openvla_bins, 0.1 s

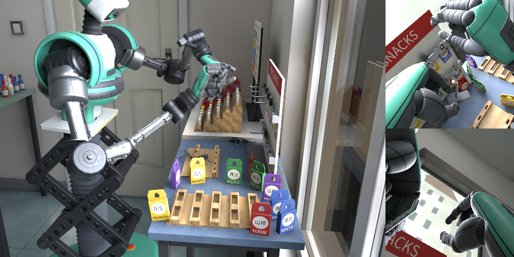R 125 -174 1139, 100 -8 0, -8 -96 -28, 6, tips 15 32 124, 16 62 125, 6 44 74, -10 40 66, -22 39 60. L 73 -125 1255, -5 99 14, -82 -12 56, 6, tips 15 -32 124, 15 -62 125, 6 -45 63, -10 -42 56, -22 -41 51. Base. Camera 583, 0 -94 -33

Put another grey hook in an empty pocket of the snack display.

134 139 127 116 113 124 14 128 128 128 128 128 128 128 128 128 128 128 128 128 128 128 131 123 123 132 146 120 0 128 128 128 128 128 128 128 128 128 128 128 128 128 128 128 128 128 128
